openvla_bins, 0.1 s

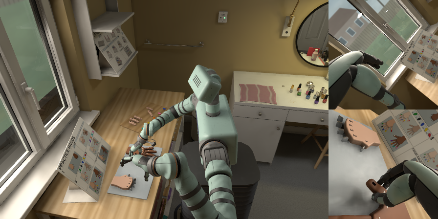R -171 293 1502, 3 81 58, -91 26 -32, 15, tips 13 24 104, 18 52 105, 3 52 105. L -104 220 875, -35 64 69, 82 56 -11, 81, tips 13 10 103, 18 -89 104, 3 -90 105. Base. Camera 1930, -3 -82 -58

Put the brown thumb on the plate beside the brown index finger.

128 131 130 128 128 128 2 128 128 128 128 128 128 128 128 128 128 128 128 128 128 128 255 128 128 128 128 128 128 128 128 128 128 128 128
